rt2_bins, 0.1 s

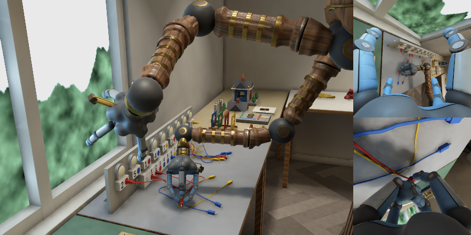R 633 173 42, -19 61 -77, -23 73 64, 0, tips 0 18 152, 15 -1 178, 0 -24 110, -14 -1 178. L 704 455 439, 61 -61 -51, 56 -13 82, 195, tips 0 110 179, 110 0 179, 0 -110 179, -110 0 179. Base. Camera 186 1275 747, 37 -88 -29, -93 -38 -3

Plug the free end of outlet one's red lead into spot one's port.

0 128 128 132 128 128 128 255 128 128 128 128 128 128 128 128 128 128 128 128 128 128 128 128 128 128 0 128 128 128 128 128 128 128 128 128 128 128 128 128 128 128
